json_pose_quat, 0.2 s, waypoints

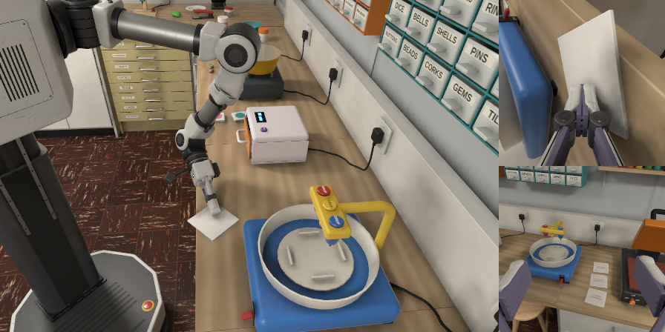R 543 -281 472, 54 84 -7, 84 -53 10, 96. L 437 287 19, 76 -37 -53, -47 24 -85, 0. Camera 911 -187 709, -47 62 -63, 78 62 3
{"right": {"position": [0.543, -0.281, 0.472], "rotation": [0.297, -0.625, -0.380, -0.614], "gripper": 0.096}, "left": {"position": [0.437, 0.287, 0.019], "rotation": [0.258, -0.461, 0.744, -0.410], "gripper": 0.000}}

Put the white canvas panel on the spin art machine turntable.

{"right": {"position": [0.544, -0.282, 0.471]}, "left": {"position": [0.451, 0.251, 0.012], "rotation": [0.231, -0.423, 0.771, -0.417]}}
